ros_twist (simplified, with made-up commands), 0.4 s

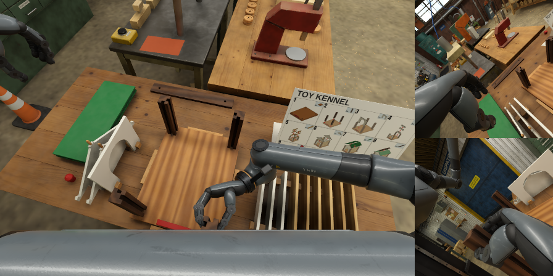R 179 -9 223, -96 29 -2, 29 96 -3, 27, tips 17 24 123, 25 67 124, 6 68 124, -14 68 121. L 476 384 463, 0 0 -100, -91 42 0, 48, tips 17 -14 123, 26 -79 125, 6 -79 124, -15 -79 121. Base. Head 0 60. Camera 117 -1 766, 50 0 -87, 0 -100 0

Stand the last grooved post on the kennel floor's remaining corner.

right_twist: {linear: {x: 0.012, y: -0.022, z: -0.030}, angular: {x: 0.08, y: 0.05, z: -0.01}}
right_gripper: {position: 0.012}
right_thumb: {thumb_x: 0.000, thumb_y: 0.000, thumb_z: 0.000}
right_index: {index_x: 0.000, index_y: 0.000, index_z: 0.000}
right_middle: {middle_x: 0.000, middle_y: 0.000, middle_z: 0.000}
right_ring: {ring_x: 0.000, ring_y: 0.000, ring_z: 0.000}
left_twist: {linear: {x: 0.000, y: 0.000, z: 0.000}, angular: {x: 0.00, y: 0.00, z: 0.00}}
left_gripper: {position: 0.048}
left_thumb: {thumb_x: 0.000, thumb_y: 0.000, thumb_z: 0.000}
left_index: {index_x: 0.000, index_y: 0.000, index_z: 0.000}
left_middle: {middle_x: 0.000, middle_y: 0.000, middle_z: 0.000}
left_ring: {ring_x: 0.000, ring_y: 0.000, ring_z: 0.000}
cmd_vel: {linear: {x: 0.000, y: 0.000}, angular: {z: 0.000}}
head: {pan: 0.00, tilt: 0.00}
